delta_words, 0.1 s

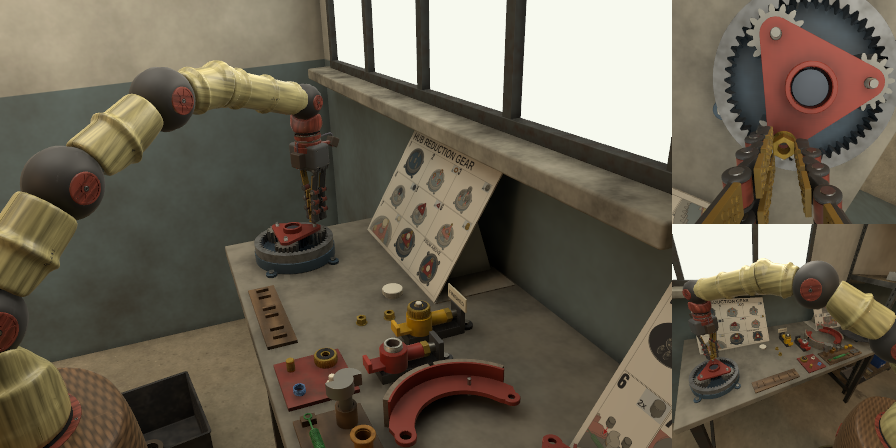R -96 522 1315, -1 100 0, -72 -1 70, 18. Camera 1432, -3 39 92, 100 8 0

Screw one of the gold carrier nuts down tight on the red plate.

R right 2 away 1 close 9
